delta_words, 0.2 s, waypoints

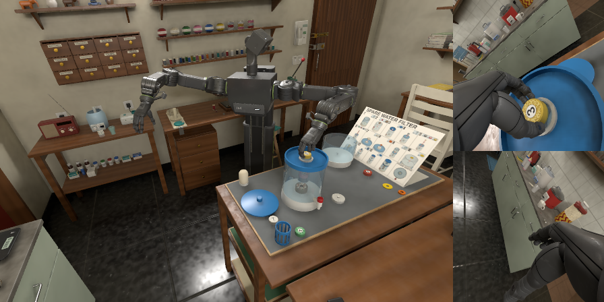R -413 437 995, -1 100 -1, -39 -1 -92, 81, tips 13 -10 103, 18 89 104, 3 90 105, -11 90 102, -24 88 86. L 313 540 840, 1 100 -2, 79 0 62, 37, tips 13 -13 105, 20 -62 106, 6 -63 105, -9 -36 47, -18 -35 42. Base. Camera 1570, -3 52 86, 100 7 0

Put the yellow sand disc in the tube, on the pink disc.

R right 0 tipaway 1 L right 3 up 26 near 2 tipaway 1 tipleft 1 open 10t500506500i500492500m500493500r500500500l501501501 B499500500
